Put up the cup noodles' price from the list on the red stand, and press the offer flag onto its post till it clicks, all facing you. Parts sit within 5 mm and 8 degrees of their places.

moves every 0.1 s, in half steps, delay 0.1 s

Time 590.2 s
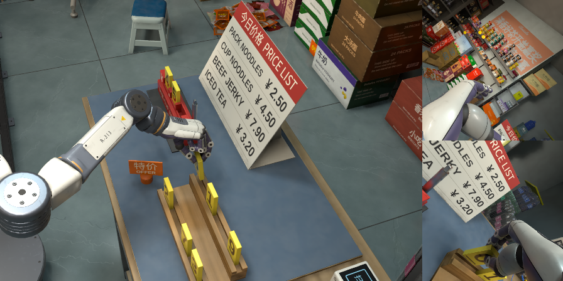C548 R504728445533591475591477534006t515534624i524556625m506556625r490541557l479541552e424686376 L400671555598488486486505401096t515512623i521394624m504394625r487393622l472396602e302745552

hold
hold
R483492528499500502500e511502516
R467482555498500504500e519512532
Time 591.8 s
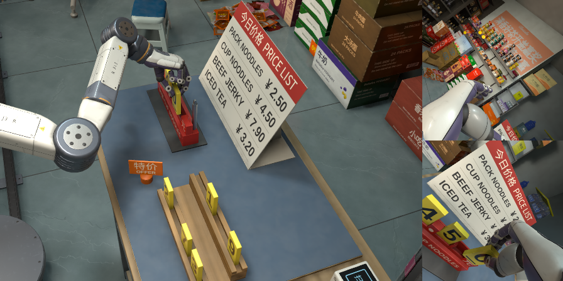C548 R489721499526592471592486537006t515534624i524556625m506556625r490542556l478542551e438695422 L400671555598488486486505401096t515512623i521394624m504394625r487393622l472396602e302745551

R518504519
hold
hold
Rt501522492m500491496r500501499
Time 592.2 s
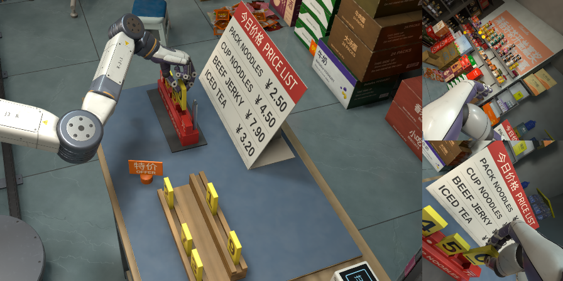C548 R492721503526592471592486537006t515534624i524556625m506556625r490542556l478542551e438695428 L400671555598488486486505401096t515512623i521394624m504394625r487393622l472396602e302745551

hold
R500504500
R500512500497498501500
R500520500
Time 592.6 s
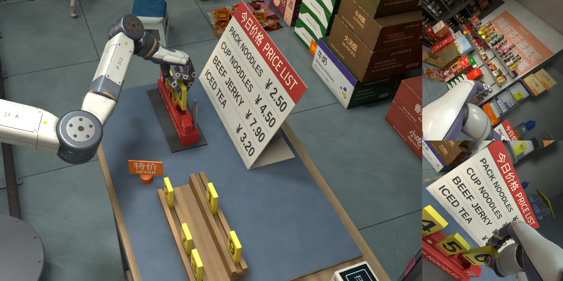C548 R492722503526592471592486537006t515534624i524555625m507557625r490543556l478542551e438695427 L400671555598488486486505401096t515512623i521394624m504394625r487393622l472396602e302745551

R500524500
R500528500
R500532500
R499534502
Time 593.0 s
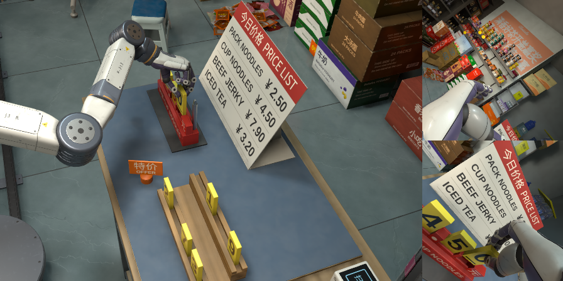C548 R492726503526592470592487538006t515534624i524555625m507557625r490543556l478542551e438697427 L400671555598488486486505401096t515512623i521394624m504394625r487393622l472396602e302745552

R500534500
R500526500
R500520500
R500512500
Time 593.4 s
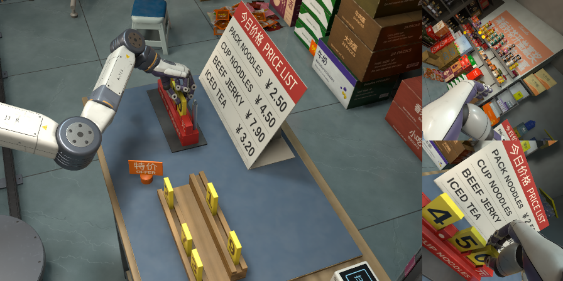C548 R492733503526592470592487538006t515534624i524556625m507556625r490543556l478542551e437700427 L400671555598488486486505401096t515512623i521394624m504394625r487393622l472396602e302745552

hold
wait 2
Rt501511497i498495498m499495498
R500498500t501500500i500499500m500499500
Rt500498500i500502500m500502500
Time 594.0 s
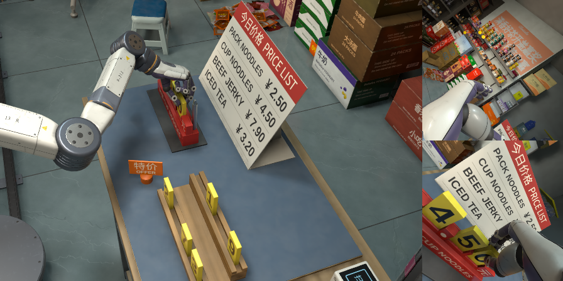C548 R492734503526592470592487538007t515534624i524556625m506557625r490543556l478542551e436700427 L400671555598488486486505401096t515512623i521394624m504394625r487393622l472396602e302745551

R500492500t500497500i501504500m500504500
R500470500t500491499i501512499m500512499r500499502l500499501
R497450497500496500500t500491500i500512500m500511500r500497503l501497503e510476493
R490448478502484501500t500495500i499508500r500498506l500498505e510474458
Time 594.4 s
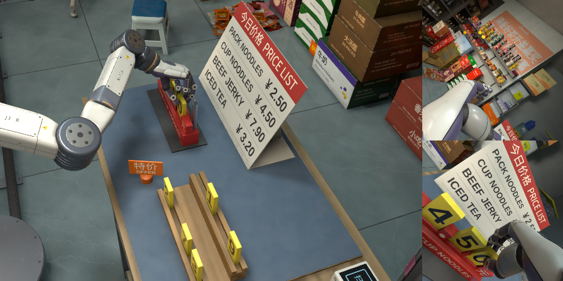C548 R492732503526592470592487538018t515529625i525561625m506562625r490542556l478541551e437700427 L400671555598488486486505401096t515512623i521394624m504394625r487393622l472396602e302745551

R480460456503472499500r500499504
R476480439503464499500l500500502
R473496436502462501500r500500502l501500502
R473506436502460501500r500500502
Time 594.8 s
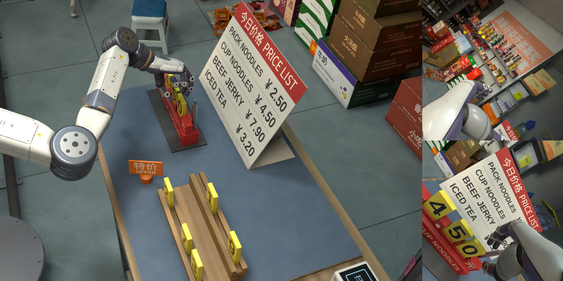C548 R489724496531592476584485552030t515524625i524569625m506569625r490540562l478539556e437696414 L400671555598488486486505401096t515512623i521394624m504394625r487393622l472396602e302745552

R474510440502462501500r500500502l501500502
R474514440502462501500r500500502l500500502
R473514438502460501500r500500502
R473516436502460501500r500500502l500500501
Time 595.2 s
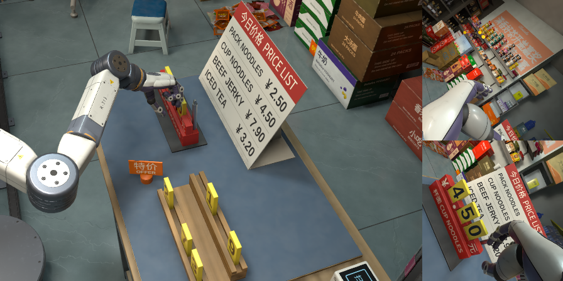C548 R484725485536592485569485571030t515524625i524569625m506569626r490540564l479539558e432692392 L400671555598488486486505401096t515512623i521394624m504394625r487393622l472396602e302745552

R475516439502460501500
R475520439502462501500
R475522439501460503500
R475524439501460503500
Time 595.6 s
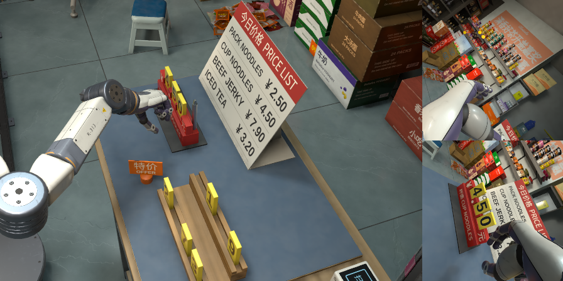C548 R478728473538592496546484587030t515524625i524569625m506569626r490540566l479539559e423682373 L400671554598488486486505401096t515512623i521394624m504394625r487393622l472396602e302745552

R475522439503462503500
R477522442503464503500
R480524445502466501500
R486522457502472501500
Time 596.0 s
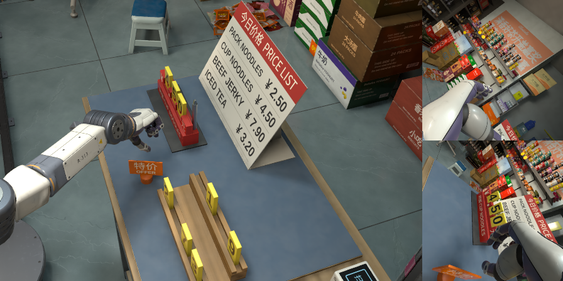C548 R472733460536593509518484597030t515524625i524569625m506569626r490540566l479539559e414672362 L400671554598488486486505401096t515512623i521394624m504394625r487393622l472396602e302745552

R489520469502480501500
R494512484
R496506494500496500500
hold
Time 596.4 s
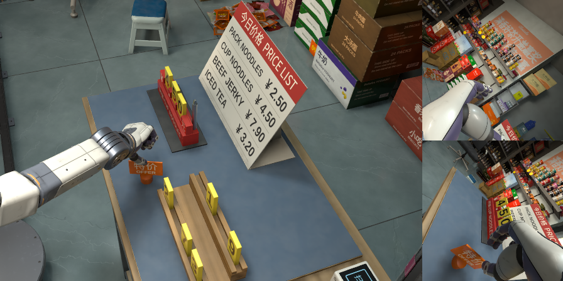C548 R470737453535593515504482598030t515524625i524569625m506569626r490540566l479539559e411667359 L400671555598488486486505401096t515512623i521394624m504394625r487393622l472396602e302745552

hold
hold
R500520500t500506500i500496500m500495500
R500538500
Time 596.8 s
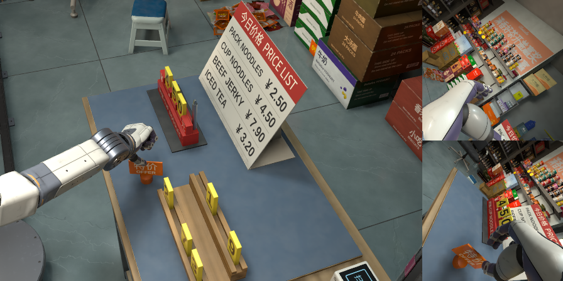C548 R469737453535593515504482598030t515524625i524569625m506569626r490540566l479539559e410667359 L400671555598488486486505401096t515512623i521394624m504394625r487393622l472396602e302745552

R500546500499498502500t500505500i500496500m500494500
R503540499t500505500i500496500m500494500
R500534500t500504500i500496500m500494500
R498524499t500505500i500495500m500494500
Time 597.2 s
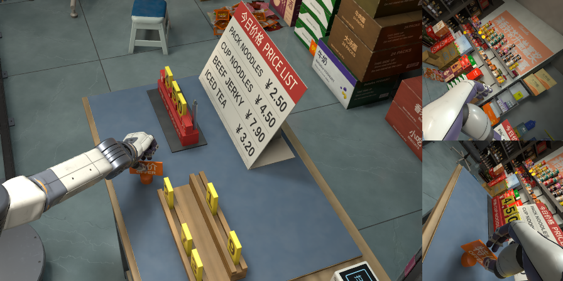C548 R470745453534593515503483598017t515531625i524564625m506562626r490540566l479539559e412670361 L400671555598488486486505401096t515512623i521394624m504394625r487393622l472396602e302745551

R498512499t500505500i500495500m500494500
Rt500505500i500495500m500494500
Rt500505500i500495500m500494500
Rt500505500i500495500
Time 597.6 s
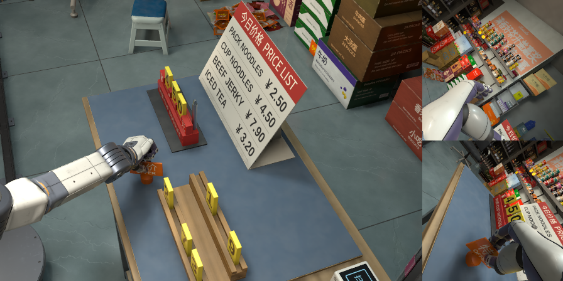C548 R469748453534593515503483598003t516537625i524557625m507554626r490540566l479539559e413672361 L400671555598488486486505401096t515512623i521394624m504394625r487393622l472396602e302745551

Rt499500499m500498499
Rt501517493i498492497m499491495r500500499l500500499
Rt504534483i496486493m498484490r500500497l501500497
Rt507544473i495481489m497479485
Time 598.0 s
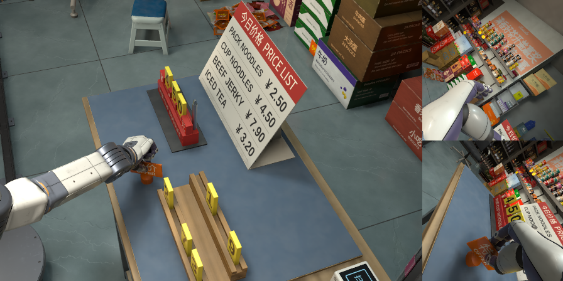C548 R469748453534593515503483598000t515539624i524554625m507552626r490540565l478539559e413672361 L400671555598488486486505401096t515512623i521394624m504394625r487393622l472396602e302745551

Rt506542474r500500497l501501497
Ri496480490m497478486r500500497
R500492500r500500497l500500498
R502482501500502500500t506540475r500500497l500500498
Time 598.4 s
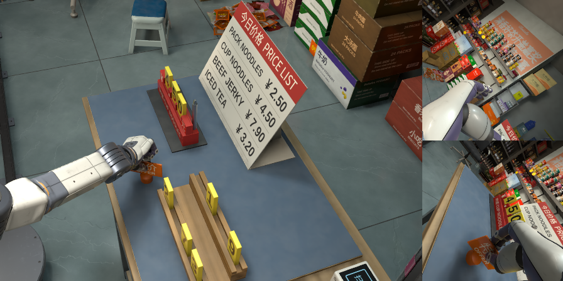C548 R469748453534593515503483598000t516541624i523554625m507552625r490540561l479540555e413672361 L400671555598488486486505401096t515512623i521394624m504394625r487393622l472396602e302745551

R505470504500504500500
R507464510500508500500i497479489r500501497l500501498
R511460516500512500500
R513462519500514500500
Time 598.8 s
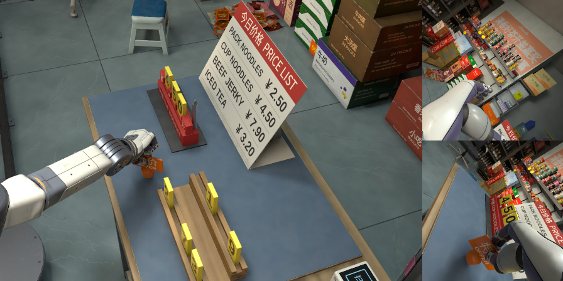C548 R470742454534593514507483598000t516541624i522555625m507552625r490541558l479540553e412670361 L400671555598488486486505401096t515512623i521394624m504394625r487393622l472396602e302745551

R510476513500510500500r500501499l500501499
R505490504
hold
Rt505540476r499501499
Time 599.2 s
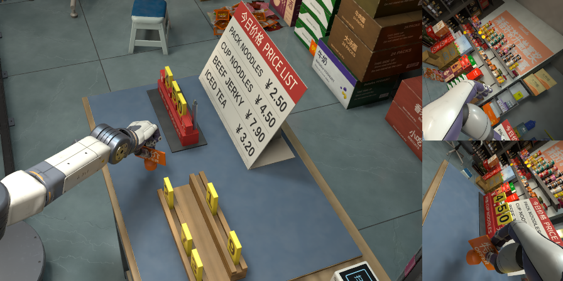C548 R472738456535593512513483598000t516541624i522555625m507552625r490542557l478541551e413671361 L400671555598488486486505401096t515512623i521394624m504394625r487393622l472396602e302745551

hold
R507488510500508500500
R517464527500520500500
R529442543500530500500
R539432554500536500500
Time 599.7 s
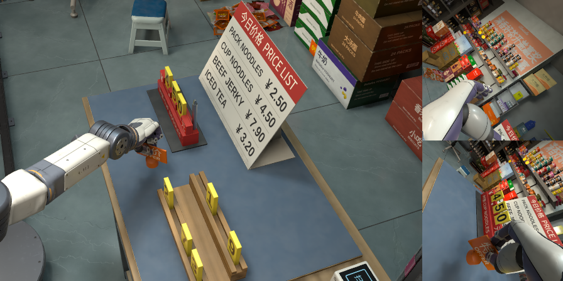C548 R473736457535593510516483597000t516541624i522555625m507552625r490542556l478541551e414672362 L400671554598488486486505401096t515512623i521394624m504394625r487393622l472396602e302745551

R545432557499540502500
R546432559499542502500e554538567
R546434559499540502500
R547434562497540501500
